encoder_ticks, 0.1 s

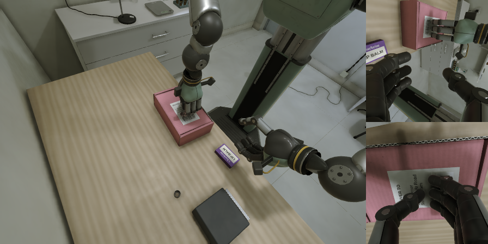R joints 99 4 -120 78 -63 14 83, 565 -16 95, 0 -1 -100, 15 99 -1, 5, tips 0 -12 145, 23 11 147, 0 10 146, -23 11 147. L joints 103 56 -126 88 -29 56 -136, 548 213 210, -12 -82 -57, -9 -56 82, 49, tips 0 34 145, 23 -33 147, 0 -33 146, -23 -32 146. Torso joints 772. Base. Camera 880 279 625, -41 -39 -82, -78 62 10
3169,2097,680,2936,1333,2206,2996,5,0,-12,145,23,11,147,0,10,146,-23,11,147,3223,2683,614,3046,1713,2687,502,49,0,34,145,23,-33,147,0,-33,146,-23,-32,146,772,0,0,2048

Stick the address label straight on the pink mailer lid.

3172,2071,689,2909,1321,2222,2997,5,0,-12,145,23,11,147,0,11,147,-23,10,146,3224,2685,614,3047,1713,2687,501,50,0,35,145,23,-33,147,0,-33,146,-23,-33,146,772,0,0,2048
